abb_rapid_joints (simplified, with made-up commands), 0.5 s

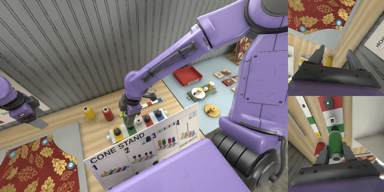R joints 147 23 36 129 -32 -39 -23, 368 -65 143, 0 26 -97, -100 0 0, 43. L joints 136 49 39 104 -40 -85 -13, 500 277 172, 0 0 -100, 97 25 0, 72. Torso joints 709. Base. Head -25 54. Camera 116 -31 635, 53 -25 -81, -42 -91 0
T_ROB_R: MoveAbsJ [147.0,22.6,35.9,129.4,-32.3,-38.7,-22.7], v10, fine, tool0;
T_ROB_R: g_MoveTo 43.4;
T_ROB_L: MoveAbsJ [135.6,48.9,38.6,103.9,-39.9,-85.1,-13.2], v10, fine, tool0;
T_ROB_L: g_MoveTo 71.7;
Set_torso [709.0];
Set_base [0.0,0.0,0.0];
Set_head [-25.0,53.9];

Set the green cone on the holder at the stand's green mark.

T_ROB_R: MoveAbsJ [141.6,17.5,32.5,128.7,-38.5,-29.4,-23.4], v80, fine, tool0;
T_ROB_R: g_MoveTo 33.4;
